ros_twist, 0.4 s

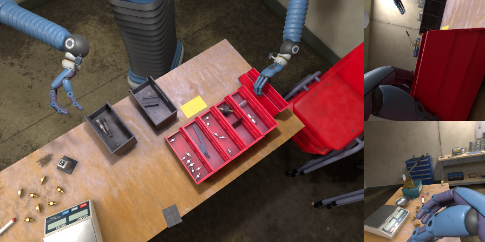R 873 18 327, 69 45 -58, 59 -80 8, 41, tips 15 13 144, 23 70 143, 6 70 142, -11 71 138. L 483 790 69, 62 12 -78, -56 75 -34, 66, tips 15 1 144, 23 -80 141, 6 -80 142, -10 -83 137. Camera 1108 507 1138, -33 -8 -94, -23 97 0

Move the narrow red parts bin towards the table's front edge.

right_twist: {linear: {x: 0.000, y: -0.001, z: 0.000}, angular: {x: 0.00, y: 0.00, z: 0.00}}
right_gripper: {position: 0.041}
right_thumb: {thumb_x: 0.000, thumb_y: 0.000, thumb_z: 0.000}
right_index: {index_x: 0.000, index_y: 0.000, index_z: 0.000}
right_middle: {middle_x: 0.000, middle_y: 0.000, middle_z: 0.000}
right_ring: {ring_x: 0.000, ring_y: 0.000, ring_z: 0.000}
left_twist: {linear: {x: -0.093, y: -0.088, z: 0.014}, angular: {x: -0.04, y: -0.02, z: 0.00}}
left_gripper: {position: 0.051}
left_thumb: {thumb_x: 0.000, thumb_y: 0.000, thumb_z: 0.000}
left_index: {index_x: 0.000, index_y: 0.000, index_z: 0.000}
left_middle: {middle_x: 0.000, middle_y: 0.000, middle_z: 0.000}
left_ring: {ring_x: 0.000, ring_y: 0.000, ring_z: 0.000}
